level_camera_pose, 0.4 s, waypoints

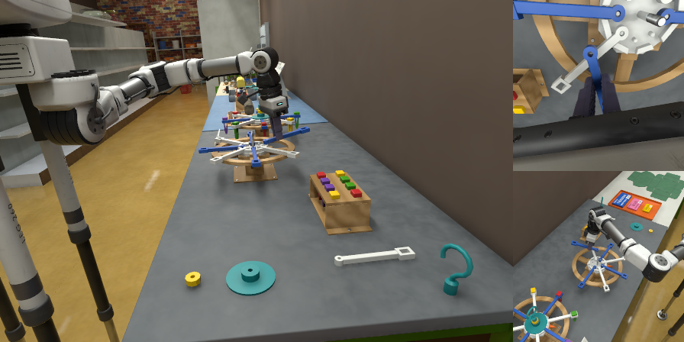R 50 261 963, 13 99 5, -34 0 94, 11. Base. Camera 402, -2 36 93, 100 6 0
R513565491513599505466500594011 B500500500

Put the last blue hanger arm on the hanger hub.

R509569503514599501492500600000
